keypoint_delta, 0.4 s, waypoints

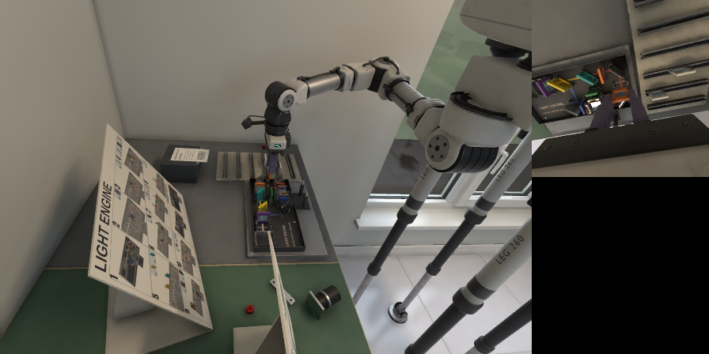R 64 486 704, 0 100 0, -10 0 100, 29. Base. Camera 1389, 6 60 80, 100 -10 0

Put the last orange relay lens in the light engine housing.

R501512501496500529502500471 B500500500
